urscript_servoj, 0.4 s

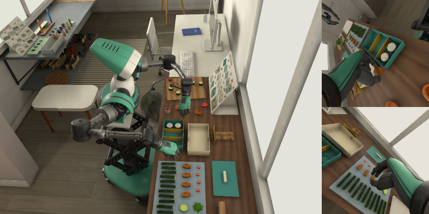R joints 58 125 -49 120 118 -48 -11, 372 -456 1056, 0 0 -100, 98 17 -1, 13, tips 15 33 125, 24 61 125, 6 61 125, -10 40 66, -21 39 59. L joints 87 28 -78 101 96 -72 -42, 436 -40 961, 18 8 -98, 32 94 14, 17, tips 15 -24 124, 15 -67 125, 6 -44 69, -10 -41 61, -21 -40 56. Torso joints 243. Base. Camera 475 -1284 2214, -11 72 -69, 99 9 -7
servoj([1.0044, 2.1825, -0.8594, 2.0986, 2.0587, -0.8448, -0.1851]) # right
rq_move(221) # right
set_thumb([0.015, 0.033, 0.125]) # right
set_index([0.024, 0.061, 0.125]) # right
set_middle([0.006, 0.061, 0.125]) # right
set_ring([-0.010, 0.040, 0.066]) # right
set_little([-0.021, 0.039, 0.059]) # right
servoj([1.5265, 0.4938, -1.3585, 1.7572, 1.6681, -1.2493, -0.7330]) # left
rq_move(211) # left
set_thumb([0.015, -0.024, 0.124]) # left
set_index([0.015, -0.067, 0.125]) # left
set_middle([0.006, -0.044, 0.069]) # left
set_ring([-0.010, -0.041, 0.061]) # left
set_little([-0.021, -0.040, 0.056]) # left
set_torso([0.243])
set_base([0.000, 0.000, 0.0000])

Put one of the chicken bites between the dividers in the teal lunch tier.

servoj([1.0024, 2.1806, -0.8622, 2.0983, 2.0570, -0.8418, -0.1851]) # right
rq_move(220) # right
set_ring([-0.010, 0.040, 0.065]) # right
servoj([1.5287, 0.2255, -1.3606, 1.5624, 1.7342, -1.3200, -0.9598]) # left
rq_move(249) # left
set_thumb([0.015, -0.028, 0.123]) # left
set_index([0.015, -0.063, 0.125]) # left
set_ring([-0.010, -0.041, 0.062]) # left
set_torso([0.244])
set_base([0.000, 0.000, -0.0002])
